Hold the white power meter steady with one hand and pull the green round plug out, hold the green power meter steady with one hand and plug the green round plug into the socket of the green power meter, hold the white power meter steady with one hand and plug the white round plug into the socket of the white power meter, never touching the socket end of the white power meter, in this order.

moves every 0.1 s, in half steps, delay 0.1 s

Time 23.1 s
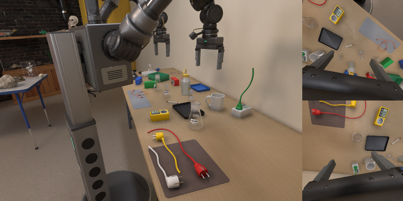C522 R562547453500600500444500583110e539451400 L514542539500600500444500583110e456440554

hold
R500504500 L500504500
R500514500e500516500 L500514500e500516500
R500530500e500532500 L500530500e500532500
R500546500e500544500 L500544500e500544500
R500556500e504548501 L500554500e504548501
R498554500e504550501 L500556500e504548501
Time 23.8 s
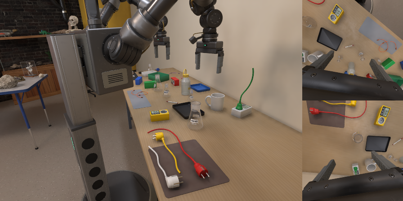C522 R562554453500600500444500583110e540459400 L514549539500600500444500583110e456448554

R500546500e502546500 L500548500e502546501
R500542500e500544500 L498542500e500544500
R500542500e498542500 L498540500e498542500
R498542500e500544500 L498544500e500544500
R500542500e500544500 L500544500e500544500
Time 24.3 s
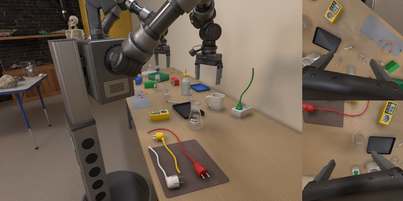C522 R562566453500600500444500583110e540470400 L514561539500600500444500583110e457460554

R500544500e500544500 L500544500e500544500
R500544500e500544500 L500542500e500544500
R500536500e496540499 L500536500e496540499
R500522500e493532498 L500524500e493532498
hold
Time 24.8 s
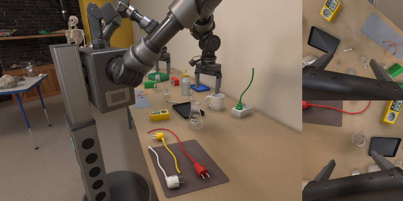C522 R562576453500600500444500583110e540480400 L514572539500600500444500583110e456470554

R498500500
R498500500
hold
hold
hold
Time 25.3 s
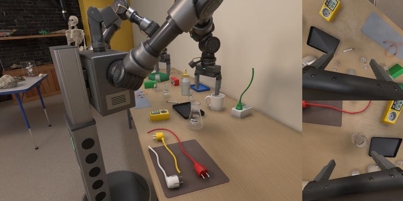C522 R562576453500600500444500583110e539481400 L514572539500600500444500583110e456470554

Re493492506
Re485482514
R500500500500500500460e480474519 L498500500500500500482
R500500502504496499460e488488501
R502500501508490498460e503512472
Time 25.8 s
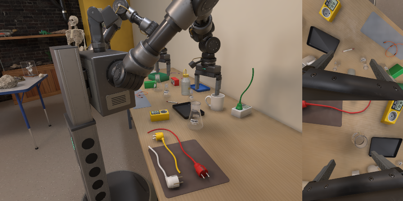C522 R562577453500600500444500583110e537477402 L514572539500600500444500583100e456470554

R506502500517480494460e513540435 L502502500498498499500
R510502498529468491460 L502504500498496499500
R510502500536458487471 L502506501498496499500
R509498504539454484500 L500504502496496499500
R507498511538454480500 L500506502495496497500
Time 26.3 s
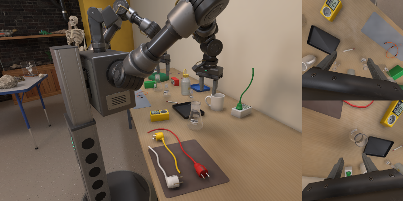C522 R564577453505597522425489565048e537490380 L514573539501600498442502581092e456471557

R506496515540456478500 L500506502495496497500
R502492518539456474500 L500506502496496499500
R500488518540456471500 L500506502496496499500
R499486521537458468500 L502506501498496499500
R496484524537460466500 L500506502497494497500
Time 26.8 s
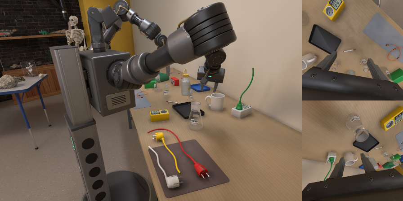C522 R565575458509580559403494523048e535514359 L514575540503600494439506579092e456472560

R494482526536460464500 L501506504495494497500
R492480527536460462500 L501506504495494497500
R493480529535462458500 L503506503496496499500
R490480527533464459500e498630490 L502506501496496499500
R488482528531464457500e496608499 L502506501496496499500
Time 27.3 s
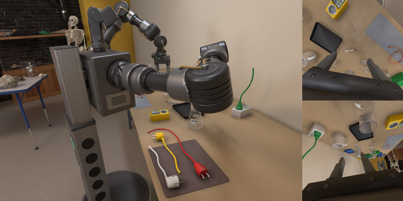C522 R564570464508557582403522494048e533546351 L515576540505599491436510576092e456474564

R486482526528464456500e492580500 L501506504495494497500
R484482529528462456500e495562503 L501508504495494497500
R482484527526462456500e498546507 L500506502495496497500e498512523
R482486527526464454500e502530508 L502506501496496499500
R482490527525464452500 L502506501496496499500e501516529
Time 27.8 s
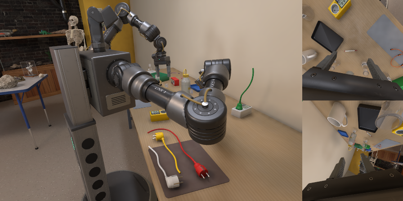C522 R560566471497534594424560475048e533560352 L515578540507599487433514573092e456476569

R478492528525464452500 L501506504495494497500
R478494528525464452500 L501506504495494497500
R474496529528464454500 L501506504495494497500
R474498527526464454500 L503506503496496499500
R474502527526466454500 L502506501496496499500
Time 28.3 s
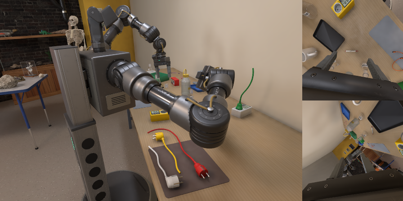C522 R554564478477518596464590474048e537568358 L516579541510598483430519569092e455479574

R474502529527466452500 L500506502495496497500
R470504530527466452500 L500506502495494497500
R470506530528466454500 L501506504495494497500
R468508531530466453500 L503506503496496499500
R469510532532466453500 L502508501496496499500
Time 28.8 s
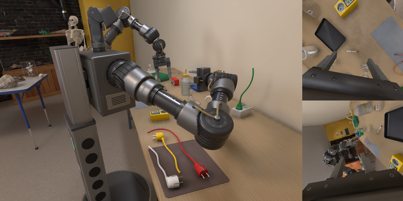C522 R547565485455510589509599493048e545577371 L516581542512597480427523565092e455481577

R467512535532468453500 L502508501495494497500
R466514535534470454500 L501506504495494497500
R464516538536470454500 L501506504495494497500
R464518538536472454500 L501506504495496497500e498516523
R462522538536474454500 L500506502495496497500
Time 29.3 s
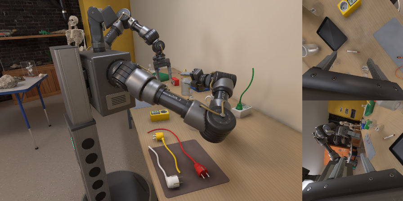C522 R539569494435508576544585529048e553581386 L517583542515596477425526560092e454483582

R463524540536474456500 L501506504495494497500e497522528
R461526541536474456500 L502506501496494499500
R461528541538476455500 L503506503493494498500
R460532539538476455500 L503506503493496498500
R460536537540476453500 L500506502495496497500
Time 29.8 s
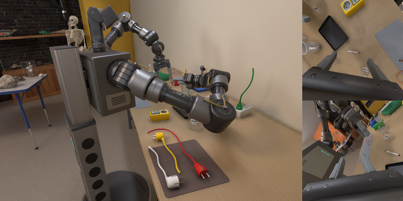C522 R529576504423513563560548564048e559581401 L518584543518594473423531555092e453488587

R463536534538476455500 L500506502498494499500
R466536529537478458500 L502506501496494499500
R473530523529482466500 L502504501496496499500
R481520515521488476500 L500502502498498499500
R490510509511494487500
